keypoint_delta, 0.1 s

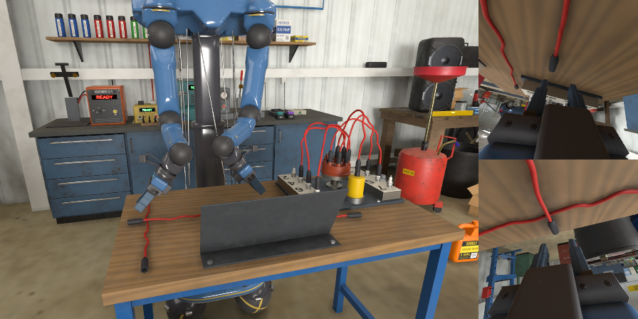R -337 441 908, -63 76 -17, 21 -4 -98, 40. L 75 441 1045, 60 79 13, -31 8 95, 40. Base. Camera 515, 0 30 96, 100 0 0

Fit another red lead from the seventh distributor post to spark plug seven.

R491506502486486503487491503 L512502479507491510502500508 B500500500
